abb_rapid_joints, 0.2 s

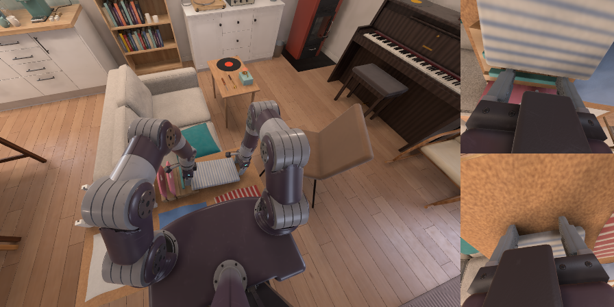R joints 9 41 53 77 47 16 35, 392 -193 16, -1 21 -98, -100 1 1, 72. L joints -23 35 45 83 -30 25 -39, 395 100 77, -1 24 -97, -100 1 1, 72. Torso joints 759. Base. Camera 8 -22 859, 50 -16 -85, -30 -95 0
T_ROB_R: MoveAbsJ [8.7,40.6,53.2,77.3,47.3,16.3,35.4], vmax, fine, tool0;
T_ROB_R: g_MoveTo 72.0;
T_ROB_L: MoveAbsJ [-22.9,35.3,44.8,83.4,-30.2,25.5,-39.2], vmax, fine, tool0;
T_ROB_L: g_MoveTo 72.1;
Set_torso [758.7];
Set_base [0.0,0.0,0.0];

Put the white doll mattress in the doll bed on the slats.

T_ROB_R: MoveAbsJ [8.2,39.4,54.0,77.5,48.5,16.7,34.8], vmax, fine, tool0;
T_ROB_L: MoveAbsJ [-23.1,35.5,44.4,83.6,-28.9,24.7,-40.2], vmax, fine, tool0;
T_ROB_L: g_MoveTo 71.9;
Set_base [0.1,-0.1,0.0];
